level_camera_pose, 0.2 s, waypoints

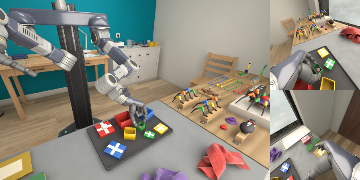R -355 179 356, 66 75 -3, -37 29 -88, 96, tips 15 -12 123, 21 106 124, 4 106 125, -13 107 122, -28 104 102. L 39 404 469, 22 93 -30, -81 0 -59, 20, tips 15 -22 124, 15 -71 125, 7 -43 71, -9 -40 63, -21 -39 58. Base. Camera 451, 2 45 89, 100 -4 0
R411545339566575497463529412096t500500500i500500500m500500500r500500500l500500500 L510601367522593470419500441020t500500500i500500500m500500500r500500500l500500500 B500500500

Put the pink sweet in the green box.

L510601367522593470419500441021i500499500m499500503r500500502l500500501
